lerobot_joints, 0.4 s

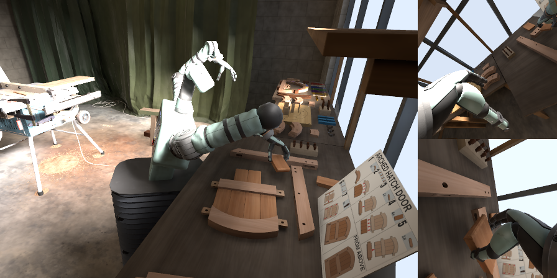R joints 130 50 -106 115 105 -106 123, 533 -136 80, -4 -43 -90, 100 -10 0, 54, tips 12 4 105, 17 70 105, 4 71 105. L joints 119 116 -55 106 155 -115 50, 397 391 347, 0 0 -100, -96 29 0, 81, tips 13 10 103, 18 -89 104, 3 -90 105. Torso joints 131. Base. Camera 44 -1037 641, 16 89 -43, 99 -17 1
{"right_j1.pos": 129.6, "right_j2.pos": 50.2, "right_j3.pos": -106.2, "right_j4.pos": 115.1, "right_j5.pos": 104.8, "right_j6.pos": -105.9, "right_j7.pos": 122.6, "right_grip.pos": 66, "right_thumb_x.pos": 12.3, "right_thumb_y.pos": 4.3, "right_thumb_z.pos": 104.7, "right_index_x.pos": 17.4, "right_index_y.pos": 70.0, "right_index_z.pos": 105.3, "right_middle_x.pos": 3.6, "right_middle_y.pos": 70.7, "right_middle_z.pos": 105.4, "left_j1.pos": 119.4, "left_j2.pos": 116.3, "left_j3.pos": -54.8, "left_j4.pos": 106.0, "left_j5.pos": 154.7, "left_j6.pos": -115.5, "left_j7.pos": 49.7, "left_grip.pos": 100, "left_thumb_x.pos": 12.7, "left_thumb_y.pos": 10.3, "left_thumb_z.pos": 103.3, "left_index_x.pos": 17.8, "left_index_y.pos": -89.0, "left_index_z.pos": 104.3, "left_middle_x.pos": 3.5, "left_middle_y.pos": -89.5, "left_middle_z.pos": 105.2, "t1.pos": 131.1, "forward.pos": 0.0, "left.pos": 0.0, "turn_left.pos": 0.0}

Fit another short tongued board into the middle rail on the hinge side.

{"right_j1.pos": 134.7, "right_j2.pos": 42.0, "right_j3.pos": -112.7, "right_j4.pos": 113.7, "right_j5.pos": 119.2, "right_j6.pos": -109.6, "right_j7.pos": 141.5, "right_grip.pos": 48, "right_thumb_x.pos": 13.4, "right_thumb_y.pos": 34.5, "right_thumb_z.pos": 99.9, "right_index_x.pos": 16.9, "right_index_y.pos": 50.9, "right_index_z.pos": 102.3, "right_middle_x.pos": 3.8, "right_middle_y.pos": 59.0, "right_middle_z.pos": 103.3, "left_j1.pos": 119.4, "left_j2.pos": 116.2, "left_j3.pos": -54.7, "left_j4.pos": 106.0, "left_j5.pos": 154.7, "left_j6.pos": -115.5, "left_j7.pos": 49.9, "left_grip.pos": 100, "left_thumb_x.pos": 12.7, "left_thumb_y.pos": 10.3, "left_thumb_z.pos": 103.3, "left_index_x.pos": 17.8, "left_index_y.pos": -89.0, "left_index_z.pos": 104.3, "left_middle_x.pos": 3.5, "left_middle_y.pos": -89.5, "left_middle_z.pos": 105.2, "t1.pos": 131.0, "forward.pos": 0.1, "left.pos": 0.0, "turn_left.pos": 0.0}
